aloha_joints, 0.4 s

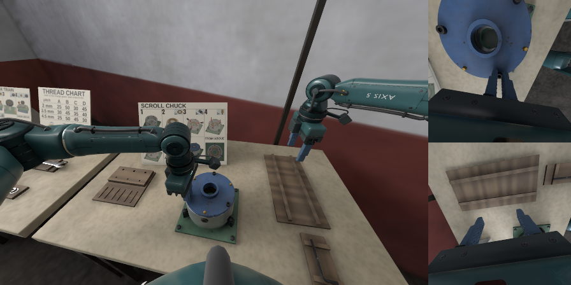R joints 115 46 -117 89 -73 82 -50, 508 -273 201, 0 0 -100, -100 4 0, 71. L joints 90 34 -94 117 89 -86 -18, 373 88 127, -1 -1 -100, -98 18 0, 11. Torso joints 430. Base. Camera 116 1 522, 80 2 -60, 2 -100 0
[1.571, 0.593, -1.639, 2.039, 1.549, -1.501, -0.310, 0.10, 2.009, 0.802, -2.043, 1.556, -1.271, 1.433, -0.871, 0.65, 0.430, 0.000, 0.000, 0.000]

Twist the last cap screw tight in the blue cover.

[1.574, 0.597, -1.646, 2.036, 1.544, -1.501, -1.230, 0.00, 2.006, 0.800, -2.043, 1.553, -1.271, 1.431, -0.872, 0.65, 0.431, 0.000, 0.000, 0.000]
